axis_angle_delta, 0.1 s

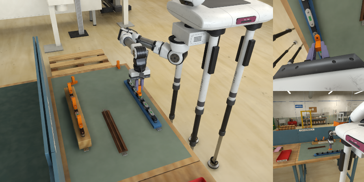R 546 114 963, 1 0 -100, 100 -5 1, 17. Base. Camera 997 1178 1738, -31 -76 -57, -93 37 1

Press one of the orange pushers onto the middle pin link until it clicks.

position: -0.6 0.4 -0.3; rotation: 0.07 0.18 0.98 2.5; gripper: 0.0
base: 0.0 0.0 0.0
